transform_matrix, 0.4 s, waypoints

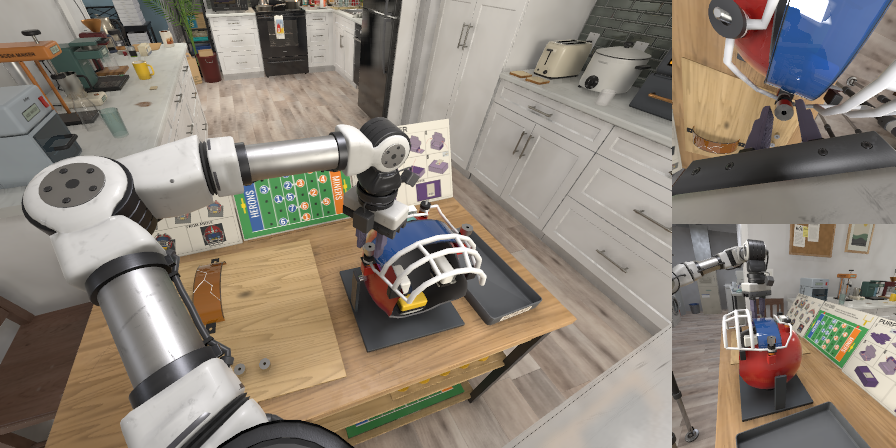R 569 -266 277, 0 0 -100, -91 -42 0, 32. Base. Head -25 43. Camera 245 -35 704, 66 -31 -68, -43 -90 0
matrix: 0.421 -0.907 0.002 0.569 -0.907 -0.421 0.001 -0.266 0.000 -0.003 -1.000 0.277; gripper: 0.032
base: 0.000 0.000 0.000
head: -0.443 0.751

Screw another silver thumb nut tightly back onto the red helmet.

matrix: 0.987 -0.159 0.008 0.568 -0.159 -0.987 0.000 -0.266 0.008 -0.001 -1.000 0.277
base: 0.001 0.000 0.000
head: -0.446 0.750
